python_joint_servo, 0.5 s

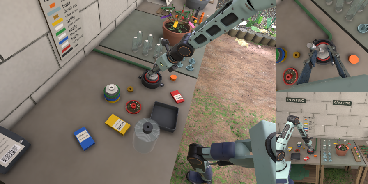R joints 34 39 2 110 -25 2 24, 528 -324 74, 40 -26 -88, -55 -84 0, 40. Torso joints 313. Base. Camera 468 301 666, 13 -62 -78, -95 -30 8
arm.servo_j([0.597, 0.683, 0.026, 1.927, -0.429, 0.039, 0.425])
arm.gripper.move(0.040)
torso.move(0.313)
base.move(0.000, 0.000, 0.000)

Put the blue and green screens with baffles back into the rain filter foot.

arm.servo_j([0.713, 0.478, 0.165, 1.999, -0.403, 0.187, 0.374])
